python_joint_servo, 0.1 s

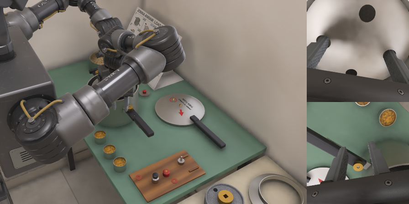R joints 108 -4 -103 110 -70 12 154, 400 21 197, 0 0 -100, -76 65 0, 35. L joints 105 29 -118 117 -67 2 86, 463 222 137, 0 3 -100, 100 2 0, 96. Torso joints 746. Base. Camera -13 -851 988, 42 66 -62, 85 -52 3
right.servo_j([1.890, -0.068, -1.806, 1.916, -1.226, 0.213, 2.687])
right.gripper.move(0.035)
left.servo_j([1.836, 0.505, -2.066, 2.041, -1.178, 0.041, 1.506])
left.gripper.move(0.096)
torso.move(0.746)
base.move(0.000, 0.000, 0.000)

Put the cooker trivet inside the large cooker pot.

left.servo_j([1.797, 0.501, -2.077, 2.021, -1.164, 0.006, 1.492])
left.gripper.move(0.094)
